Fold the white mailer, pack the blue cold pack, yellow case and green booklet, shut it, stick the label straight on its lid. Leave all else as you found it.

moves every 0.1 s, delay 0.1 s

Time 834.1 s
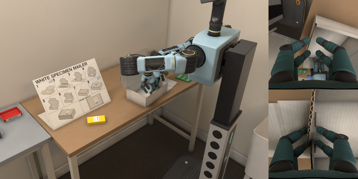C532 R545739649511599492436500423016t519484631i519516631m481513629r481488629e611671677 L527717601512598517410503544011t518514631i519486631m481486631r481514631e497635524

L507520499501517502500e499505511
L505526500501512502500
L503528500500506501500
L501523500
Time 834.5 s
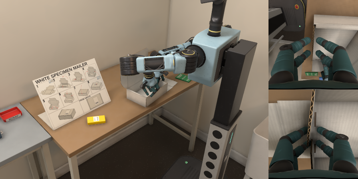C532 R545739649511599492436500423016t519484631i519516631m481513629r481488629e611671677 L529723600514598516422501562011t518514631i519486631m481486631r481514631e497637527

hold
hold
L501501500
Lt500495500i500504500m500505500r500495500
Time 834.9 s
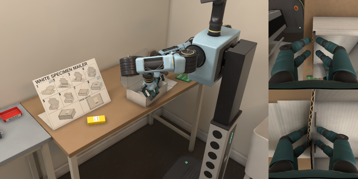C532 R545739649511599492436500423016t519484631i519516631m481513629r481488629e611671677 L529729600514598516423501564011t518514631i519486631m481486631r481514631e497640529

hold
Lt500495500i500504500
Lt500495500i500504500m500505500r500495500
Lt500495500i500504500m500505500r500495500
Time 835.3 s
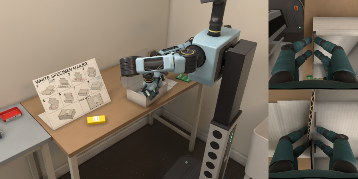C532 R545739649511599492436500423016t519484631i519516631m481513629r481488629e611671677 L530729600514598516423501564003t518509631i519490631m481490631r481510631e497640529

Lt500501500i500504500
Lt500495498i500506497m500507497r500494497
Lt500485492i500521488m500521488r500479488
Lt500476485i500532477m500533476r500467476
Lt500474483i500535473m500536472r500464472
